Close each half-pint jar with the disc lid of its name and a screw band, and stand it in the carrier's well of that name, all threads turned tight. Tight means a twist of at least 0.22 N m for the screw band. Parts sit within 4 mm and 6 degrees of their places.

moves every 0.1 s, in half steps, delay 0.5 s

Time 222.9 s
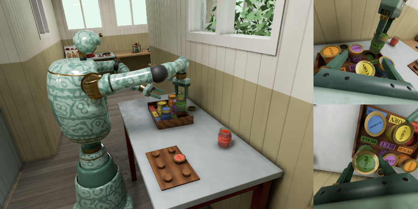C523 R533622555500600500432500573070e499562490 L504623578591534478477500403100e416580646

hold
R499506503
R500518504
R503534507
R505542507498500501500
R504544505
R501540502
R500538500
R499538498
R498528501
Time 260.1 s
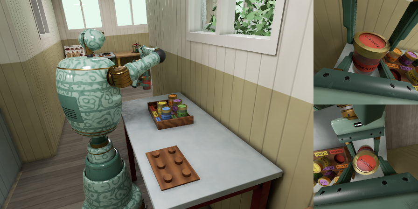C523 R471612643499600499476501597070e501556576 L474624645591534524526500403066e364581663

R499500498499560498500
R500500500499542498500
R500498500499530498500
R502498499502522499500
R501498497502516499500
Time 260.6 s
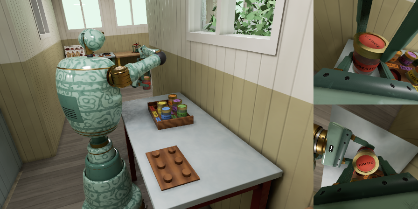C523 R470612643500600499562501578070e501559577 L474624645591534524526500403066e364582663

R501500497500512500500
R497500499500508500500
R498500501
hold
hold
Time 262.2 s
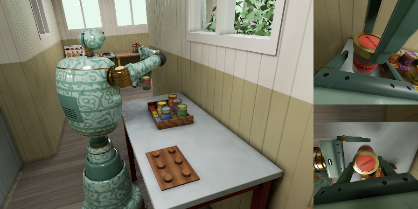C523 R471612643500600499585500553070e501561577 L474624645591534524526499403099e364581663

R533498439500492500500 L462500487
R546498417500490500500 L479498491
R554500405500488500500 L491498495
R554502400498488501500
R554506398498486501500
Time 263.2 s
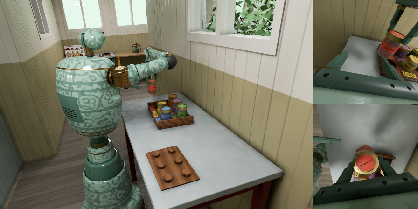C523 R485613619500600500579500562070e517562556 L457624640591534524526500403099e350583665

R500512500
R498504501
hold
hold
hold
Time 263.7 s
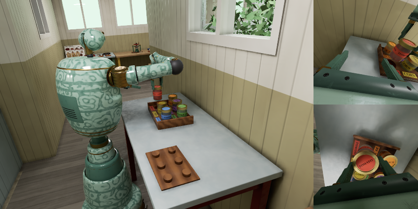C523 R494620603500600500573500569070e524566536 L457624640591534524526500403099e350583665

hold
hold
R499494498
hold
R497494499
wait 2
R500506496
R503518490499500498500
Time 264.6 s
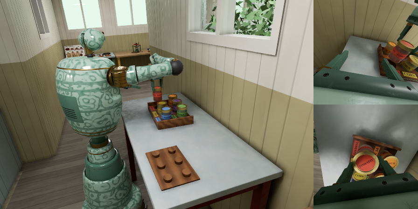C523 R494622603500600500573500569070e524567536 L457624640591534524526500403099e350583665

R505534487
R505544487
R504546488499500498500
R501540491
R498538496
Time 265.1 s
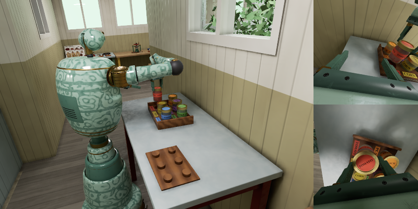C523 R494623603500600500573500569070e524567536 L457624640591534524526500403099e350583665

R499538498
R500530500
R499518498
R499508498
R499502498
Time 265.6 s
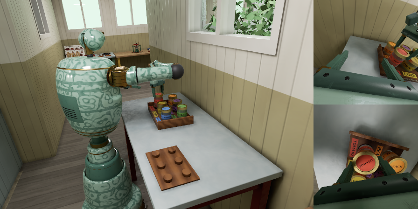C523 R495634600501600500573499569070e525572534 L457624640591534524526500403099e350583665

hold
hold
hold
hold
R500500500
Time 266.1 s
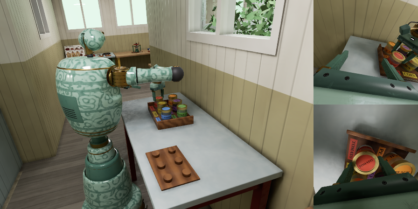C523 R495641600501600500572499569070e524576534 L457624640591534524526500403099e350583665

hold
hold
R500502500500500500514
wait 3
R499490498
R499476498
R498464494
R497456486
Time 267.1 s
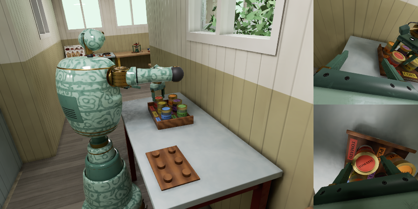C523 R495641600501600500572499569084e524576534 L457624640591534524526500403099e350583665

R495446472
R493432451
R490424439
R490424437
R492438449
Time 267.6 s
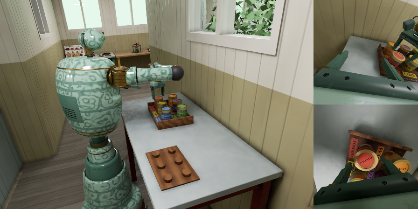C523 R495636599501600500572499569084e525574534 L457624640591534524526500403099e350583665

R495460465
R497478482
R499490492
hold
hold
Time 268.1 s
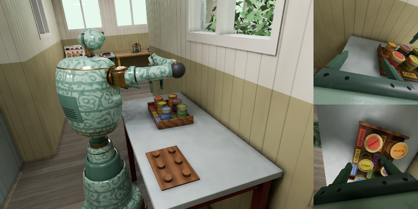C523 R493618586502600500573499569084e525567522 L457623640591534524526500403099e350583665

hold
hold
hold
hold
hold
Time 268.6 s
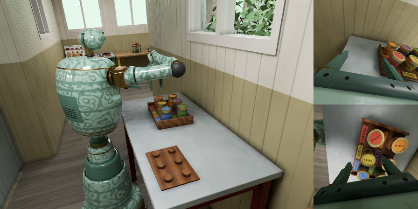C523 R493614583501600500573499569084e525565518 L457624640591534524526500403099e350583665

hold
hold
hold
hold
hold
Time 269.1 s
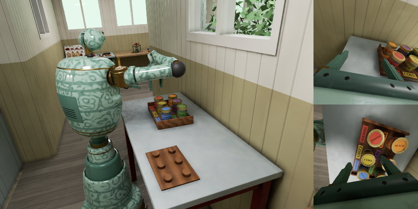C523 R493614583501600500573499569084e525565518 L457624640591534524526500403099e350583665

done
